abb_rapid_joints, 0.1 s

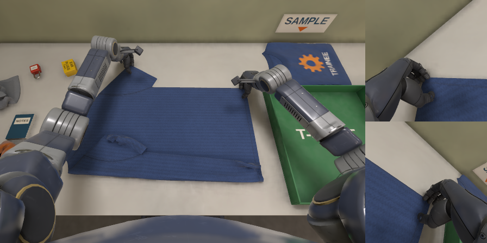R joints 57 52 -88 83 33 -54 33, 571 -258 19, 0 0 -100, 100 0 0, 32, tips 15 23 124, 21 71 125, 4 70 125, -12 71 122, -27 73 109. L joints 20 53 -40 42 26 -51 8, 706 241 20, 0 0 -100, -100 0 0, 32, tips 15 -23 124, 21 -70 125, 4 -71 125, -12 -71 122, -28 -73 109. Torso joints 596. Base. Head 0 62. Camera 99 0 637, 47 0 -88, 0 -100 0
T_ROB_R: MoveAbsJ [57.2,51.9,-88.3,82.9,32.6,-54.2,33.0], vmax, fine, tool0;
T_ROB_R: g_MoveTo 31.9;
T_ROB_R: Set_thumb [14.9,23.5,124.5];
T_ROB_R: Set_index [20.6,70.5,125.0];
T_ROB_R: Set_middle [4.1,70.3,125.1];
T_ROB_R: Set_ring [-12.2,71.1,121.6];
T_ROB_R: Set_little [-27.5,72.7,109.2];
T_ROB_L: MoveAbsJ [19.6,52.8,-40.3,42.5,26.1,-50.9,8.4], vmax, fine, tool0;
T_ROB_L: g_MoveTo 32.3;
T_ROB_L: Set_thumb [14.9,-23.1,123.9];
T_ROB_L: Set_index [20.9,-70.0,125.2];
T_ROB_L: Set_middle [4.0,-70.9,125.3];
T_ROB_L: Set_ring [-12.3,-71.2,121.6];
T_ROB_L: Set_little [-28.0,-72.8,109.5];
Set_torso [595.6];
Set_base [0.0,0.0,0.0];
Set_head [0.0,62.0];

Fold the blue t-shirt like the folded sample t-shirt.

T_ROB_R: MoveAbsJ [57.3,51.7,-88.4,82.7,32.4,-53.9,33.0], vmax, fine, tool0;
T_ROB_R: g_MoveTo 32.0;
T_ROB_R: Set_thumb [15.0,23.5,124.1];
T_ROB_R: Set_index [20.6,70.4,125.0];
T_ROB_R: Set_middle [4.1,70.7,125.1];
T_ROB_R: Set_little [-27.4,72.6,109.2];
T_ROB_L: MoveAbsJ [19.5,52.8,-40.3,42.1,26.1,-50.6,8.4], vmax, fine, tool0;
T_ROB_L: g_MoveTo 32.2;
T_ROB_L: Set_thumb [15.1,-23.1,123.9];
T_ROB_L: Set_index [21.0,-69.9,125.2];
T_ROB_L: Set_middle [4.0,-71.2,125.6];
T_ROB_L: Set_ring [-12.3,-71.1,121.6];
T_ROB_L: Set_little [-27.9,-72.6,109.5];
Set_base [-0.2,0.0,0.0];
